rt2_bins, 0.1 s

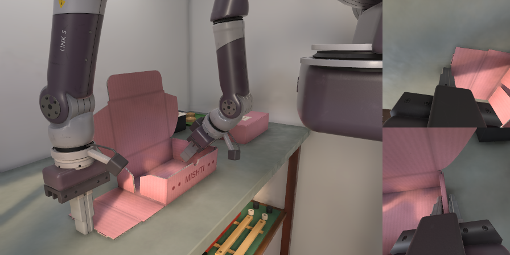R 469 -71 26, 68 -8 -73, 0 -99 11, 17. L 451 284 12, 0 0 -100, 0 -100 0, 0. Base. Camera 43 534 318, 54 -79 -28, -83 -56 -1

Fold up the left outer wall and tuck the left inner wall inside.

0 128 128 128 128 128 128 218 128 127 129 128 128 128 251 128 128 128
